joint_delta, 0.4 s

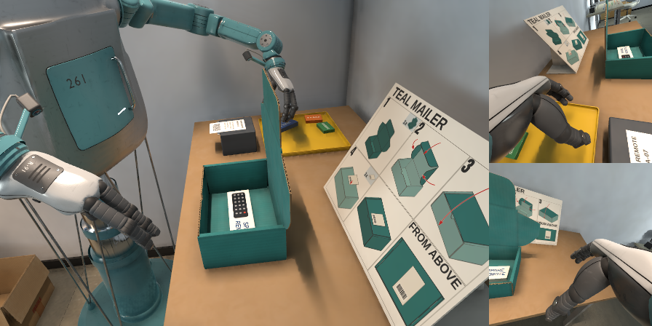R joints -1 62 9 132 54 -66 52, 431 -314 232, 14 36 -92, 98 -17 8, 96, tips 15 -12 123, 21 106 124, 4 106 125. L joints 45 70 -55 90 107 -49 -18, 453 343 115, -22 -33 -92, -89 45 6, 71, tips 15 -4 125, 21 -90 125, 4 -90 125. Torso joints 354. Base. Camera 730 -556 512, -34 78 -52, 93 35 -9

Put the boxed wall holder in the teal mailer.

Rt500500500i500500500m500500500 L435496570317637439198501t500500500i500500500m500500500 B500500500
